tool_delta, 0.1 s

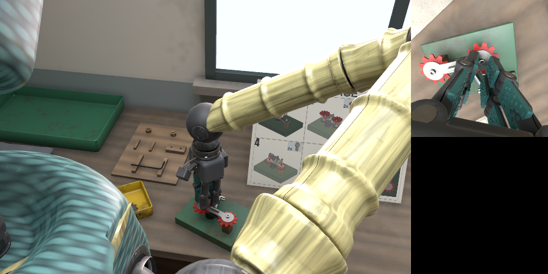R -3 800 767, 0 100 0, -44 0 90, 15. Camera 897, -1 62 78, 100 1 0

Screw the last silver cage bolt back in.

R500502500500500486500
